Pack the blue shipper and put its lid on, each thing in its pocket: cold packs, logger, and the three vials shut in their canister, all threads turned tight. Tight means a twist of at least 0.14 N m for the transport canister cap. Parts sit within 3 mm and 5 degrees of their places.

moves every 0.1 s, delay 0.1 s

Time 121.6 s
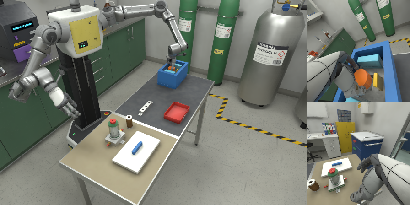C537 R401676463549585519536500407075t511506634i525596636m507597635r489544571e301682509 L537706638499600500514500401031t513484633i518421635m507452568r489454560e512600669

L499505501t503467492
L499505500t503467492
L499503500t503467492
Lt503467492
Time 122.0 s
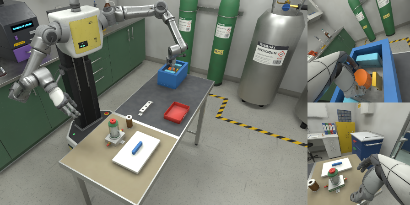C537 R401676463549585519536500407075t511506634i525596636m507597635r489544571e301682509 L537708638499600500514500401031t513483633i518421635m507452568r489454560e513601668

Lt503467492
Lt503467492
Lt503470494i503530491
Lt501486498i501514497
L499499501t500501500i499500500
L500499501500500500500i499499500
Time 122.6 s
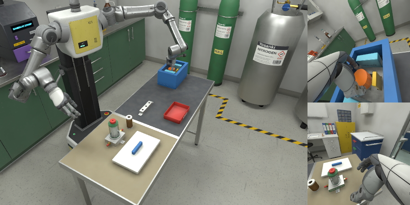C537 R401676463549585519536500407075t511506634i525596636m507597635r489544571e301682509 L537708638499600500514500401033t513485634i518420636m507452568r489454560e513601668

hold
Lt500500499i501500500
Lt500501500i501499500
Lt499504500i500494500m500501502r500501502
Lt499506501i499490500m500501506r500501505
Lt500502501i499493500m500500506r500503507
